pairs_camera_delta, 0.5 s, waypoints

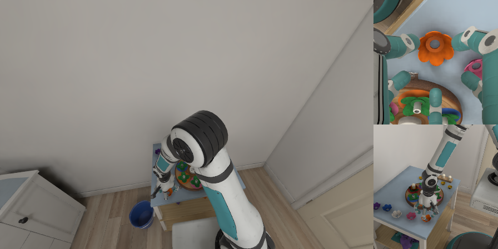R -121 398 777, -1 74 68, -7 -68 73, 69, tips 0 -42 147, 40 -13 147, 25 35 146, -25 35 146, -40 -13 147. Base. Camera 873, 0 -78 -63

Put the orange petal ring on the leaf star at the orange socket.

position x=-2 y=+36 z=+30 rotation rx=+0.0 ry=-0.4 rz=-0.4 grip=+1 thumb thumb_x=+0 thumb_y=+0 thumb_z=+0 index index_x=+0 index_y=+0 index_z=+0 middle middle_x=+1 middle_y=+0 middle_z=+1 ring ring_x=+0 ring_y=+0 ring_z=+1 little little_x=+0 little_y=+0 little_z=+0 | base forward=+0 left=+0 turn_left=+0.0
